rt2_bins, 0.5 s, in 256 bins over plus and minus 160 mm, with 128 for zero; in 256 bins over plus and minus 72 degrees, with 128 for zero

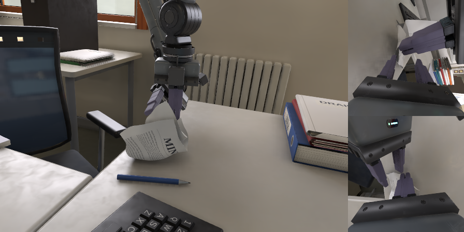R 515 8 77, 2 1 -100, 99 13 2, 1. L 476 17 54, -8 -92 -37, -62 -25 74, 51. Base. Camera 599 -557 291, -14 92 -36, 98 18 7

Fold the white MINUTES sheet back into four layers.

0 128 128 128 128 128 128 255 126 115 127 128 130 129 117 128 128 128
